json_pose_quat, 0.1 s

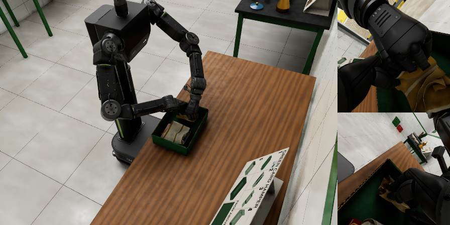R 420 -127 871, 9 2 -100, 0 100 2, 0, tips 12 28 105, 19 41 105, 4 42 106, -11 39 103, -23 40 92. L 498 -135 870, 7 -2 -100, 0 100 -2, 0, tips 13 -30 105, 19 -42 106, 4 -42 105, -11 -38 102, -23 -40 92. Base. Camera 924 -1051 2075, -35 56 -75, 89 46 -7
{"right": {"position": [0.420, -0.127, 0.871], "rotation": [0.044, 0.001, 0.999, 0.010], "gripper": 0.000, "thumb": [0.012, 0.028, 0.105], "index": [0.019, 0.041, 0.105], "middle": [0.004, 0.042, 0.106], "ring": [-0.011, 0.039, 0.103], "little": [-0.023, 0.040, 0.092]}, "left": {"position": [0.498, -0.135, 0.870], "rotation": [0.033, 0.002, 0.999, -0.008], "gripper": 0.000, "thumb": [0.013, -0.030, 0.105], "index": [0.019, -0.042, 0.106], "middle": [0.004, -0.042, 0.105], "ring": [-0.011, -0.038, 0.102], "little": [-0.023, -0.040, 0.092]}, "base": [0.000, 0.000, 0.000]}

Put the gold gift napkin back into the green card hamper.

{"right": {"position": [0.420, -0.145, 0.855], "rotation": [0.044, 0.001, 0.999, 0.008], "thumb": [0.013, 0.041, 0.101], "index": [0.017, 0.034, 0.102], "middle": [0.004, 0.038, 0.104], "ring": [-0.011, 0.038, 0.102]}, "left": {"position": [0.498, -0.152, 0.855], "rotation": [0.035, 0.002, 0.999, -0.009], "thumb": [0.014, -0.042, 0.101], "index": [0.017, -0.035, 0.103], "middle": [0.004, -0.038, 0.103]}}
